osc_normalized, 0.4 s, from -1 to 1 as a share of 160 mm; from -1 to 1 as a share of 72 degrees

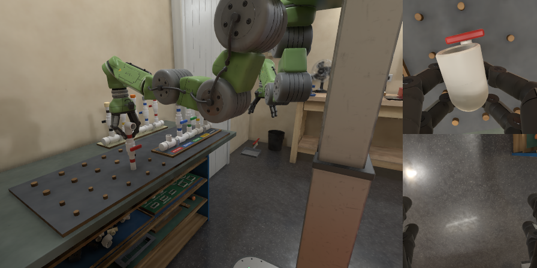R 263 -543 155, 0 0 -100, 99 -16 0, 126, tips 18 -74 147, 18 74 147, -18 74 147, -18 -74 147. L 600 141 162, -5 0 -100, 24 97 -1, 15, tips 18 15 146, 18 -16 146, -18 -7 143, -18 6 143. Base. Camera -83 634 417, 52 -79 -31, -84 -54 -2

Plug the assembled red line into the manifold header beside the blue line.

[-0.002, -0.002, 0.000, 0.000, 0.000, 0.000, -1.00, 0.000, 0.000, 0.000, 0.000, 0.000, 0.000, 0.000, 0.000, 0.000, 0.000, 0.000, 0.000, -0.010, 0.000, -0.074, 0.000, 0.000, 0.000, 1.00, 0.000, 0.000, 0.000, 0.000, 0.000, 0.000, 0.000, 0.000, 0.000, 0.000, 0.000, 0.000, 0.000, 0.000, 0.000]
